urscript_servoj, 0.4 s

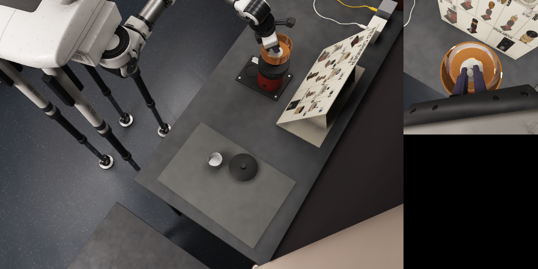R joints -81 99 78 105 -84 -86 -52, 737 261 241, 33 17 -93, 46 -89 0, 13. Torso joints 640. Base. Camera 834 -534 1324, -20 33 -92, 94 34 -8
servoj([-1.4110, 1.7222, 1.3558, 1.8247, -1.4743, -1.5069, -0.9110])
rq_move(226)
set_torso([0.640])
set_base([0.000, 0.000, 0.0000])

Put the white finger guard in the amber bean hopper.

servoj([-1.4136, 1.6962, 1.3794, 1.8392, -1.4432, -1.4906, -0.9194])
rq_move(255)
set_base([0.000, 0.000, -0.0001])
